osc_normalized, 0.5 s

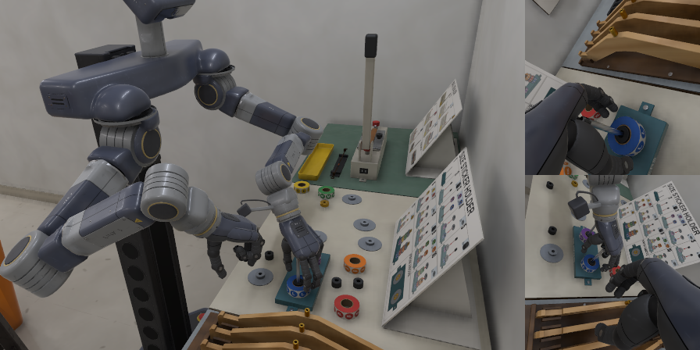R 361 -329 208, 1 1 -100, 54 84 1, 44, tips 15 17 124, 24 76 125, 6 76 125, -10 40 66, -21 39 59. L 437 -159 58, 0 0 -100, -79 62 0, 65, tips 15 -7 125, 24 -86 126, 6 -86 126, -10 -41 58, -22 -39 53. Base. Camera 637 -875 697, -32 83 -45, 94 34 -5

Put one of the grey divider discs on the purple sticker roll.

[0.000, 0.000, 0.000, 0.000, 0.000, 0.000, 0.08, 0.000, 0.000, 0.000, 0.000, 0.000, 0.000, 0.000, 0.000, 0.000, 0.000, 0.000, 0.000, 0.000, 0.000, 0.000, -0.001, 0.049, 0.542, -0.001, -0.002, 0.043, -0.37, 0.000, 0.000, 0.000, 0.000, 0.000, 0.000, 0.000, 0.000, 0.000, -0.001, -0.001, 0.018, -0.003, -0.001, 0.015, 0.000, 0.000, 0.000]
